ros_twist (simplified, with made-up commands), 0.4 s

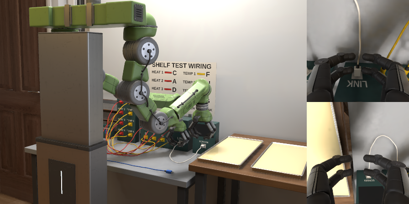R 433 -347 936, 12 0 -99, 1 100 0, 24, tips 19 -20 130, 18 20 131, -18 20 130, -18 -20 131. L 562 -160 839, 12 0 -99, -1 100 0, 13, tips 18 16 130, 18 -13 130, -18 -18 130, -18 17 130. Base. Camera -1118 -918 1351, 87 47 -14, 48 -88 1

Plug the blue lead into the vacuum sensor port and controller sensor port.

right_twist: {linear: {x: -0.001, y: 0.000, z: 0.000}, angular: {x: 0.00, y: 0.00, z: 0.00}}
right_gripper: {position: 0.025}
right_thumb: {thumb_x: 0.000, thumb_y: 0.000, thumb_z: 0.000}
right_index: {index_x: 0.000, index_y: 0.000, index_z: 0.000}
right_middle: {middle_x: 0.000, middle_y: 0.000, middle_z: 0.000}
right_ring: {ring_x: 0.000, ring_y: 0.000, ring_z: 0.000}
left_twist: {linear: {x: -0.119, y: -0.023, z: 0.079}, angular: {x: 0.00, y: 0.00, z: 0.00}}
left_gripper: {position: 0.026}
left_thumb: {thumb_x: 0.000, thumb_y: -0.003, thumb_z: 0.000}
left_index: {index_x: 0.000, index_y: -0.001, index_z: 0.001}
left_middle: {middle_x: 0.000, middle_y: 0.000, middle_z: 0.002}
left_ring: {ring_x: 0.000, ring_y: -0.002, ring_z: 0.002}
cmd_vel: {linear: {x: 0.000, y: 0.000}, angular: {z: 0.000}}
